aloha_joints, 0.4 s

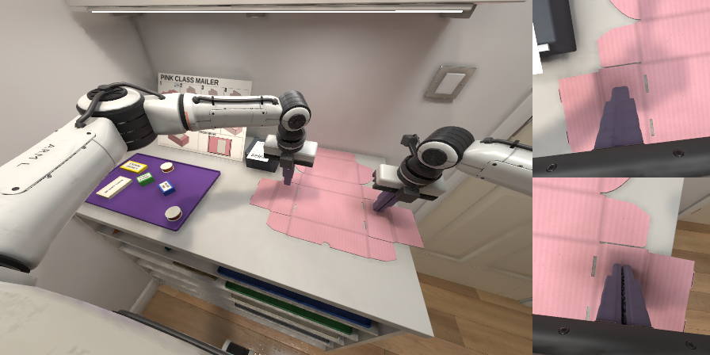R joints 91 39 -96 91 79 -75 54, 568 -202 21, 25 0 -97, -1 -100 0, 2. L joints 94 21 -96 84 82 -80 63, 565 80 53, 24 1 -97, -1 -100 -1, 0. Torso joints 327. Base. Head 17 43. Camera 150 24 451, 70 22 -68, 30 -95 0
[1.645, 0.369, -1.668, 1.459, 1.428, -1.405, 1.102, 0.00, 1.586, 0.688, -1.684, 1.591, 1.374, -1.315, 0.949, 0.01, 0.327, 0.000, 0.000, 0.000, 0.301, 0.751]

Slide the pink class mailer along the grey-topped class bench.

[1.574, 0.359, -1.701, 1.439, 1.355, -1.323, 1.111, 0.00, 1.577, 0.681, -1.700, 1.584, 1.361, -1.291, 0.955, 0.00, 0.326, 0.000, 0.000, 0.000, 0.300, 0.750]
